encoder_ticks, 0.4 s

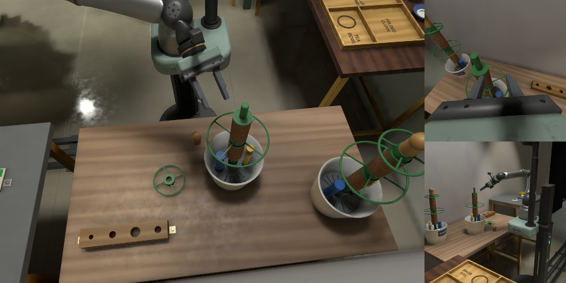R joints 72 62 115 136 79 -50 65, 498 103 435, 75 35 -56, 42 -91 -1, 48. Torso joints 594. Camera 891 48 980, -45 6 -89, 10 99 1
2867,2749,3358,3596,2943,1475,2786,48,594

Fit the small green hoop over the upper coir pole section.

2889,2786,3237,3648,2762,1411,2942,60,595
